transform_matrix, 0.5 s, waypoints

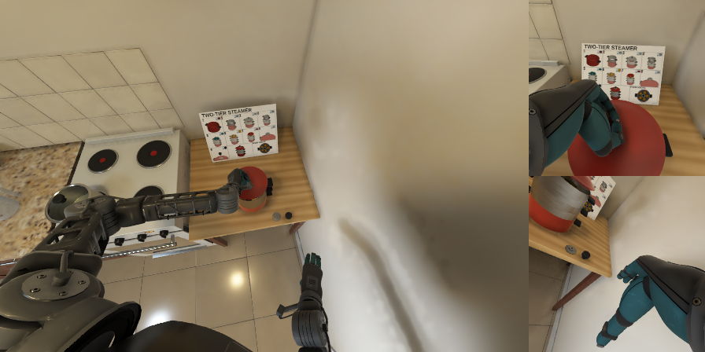R 267 -132 988, 16 -15 -98, 97 20 13, 96, tips 15 -12 123, 21 106 124, 4 106 125, -13 107 122. L 499 238 1038, 45 -32 -83, -57 -82 0, 0, tips 17 -36 106, 19 -51 108, 7 -45 63, -10 -43 56. Base. Head 25 63. Camera 217 27 1750, 41 19 -89, 43 -90 0
right matrix: -0.180 0.970 0.162 0.267 0.968 0.204 -0.149 -0.132 -0.177 0.130 -0.976 0.988; gripper: 0.096; thumb: 0.015 -0.012 0.123; index: 0.021 0.106 0.124; middle: 0.004 0.106 0.125; ring: -0.013 0.107 0.122
left matrix: 0.684 -0.571 0.454 0.499 -0.474 -0.821 -0.319 0.238 0.555 0.003 -0.832 1.038; gripper: 0.000; thumb: 0.017 -0.036 0.106; index: 0.019 -0.051 0.108; middle: 0.007 -0.045 0.063; ring: -0.010 -0.043 0.056
base: 0.000 0.000 0.000
head: 0.441 1.100

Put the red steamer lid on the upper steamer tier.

right matrix: -0.180 0.970 0.162 0.267 0.968 0.204 -0.148 -0.132 -0.177 0.130 -0.976 0.988
left matrix: 0.684 -0.572 0.453 0.498 -0.475 -0.820 -0.319 0.239 0.554 0.003 -0.833 1.018; thumb: 0.021 -0.056 0.094; index: 0.024 -0.033 0.092
